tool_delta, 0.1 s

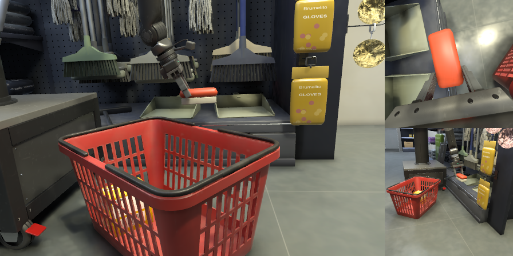R -22 118 942, 45 89 4, -1 5 -100, 61. Camera 406, -1 25 97, 100 4 0

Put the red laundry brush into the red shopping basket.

R498563472498503490491
